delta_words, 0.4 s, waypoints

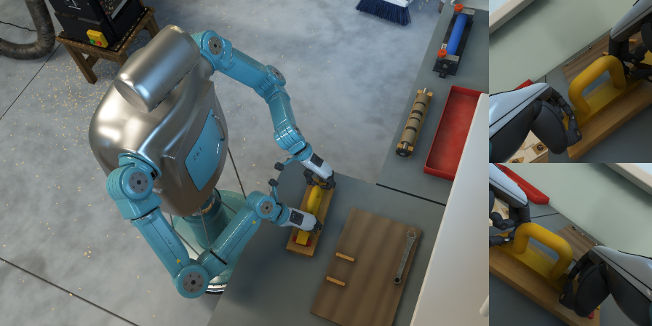R -39 1440 637, 10 98 16, 93 -3 -37, 3, tips 18 33 106, 18 58 108, 6 44 71. L 12 1442 772, -3 99 -17, -93 3 37, 2, tips 18 -33 106, 19 -58 108, 7 -43 71. Base. Camera 1473, -14 84 52, 99 16 0

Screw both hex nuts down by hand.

R down 1 cw 30 close 3t500504498i501494497m500500496 L near 1 cw 30 close 2t500496498i501506497m500500495 B500500500
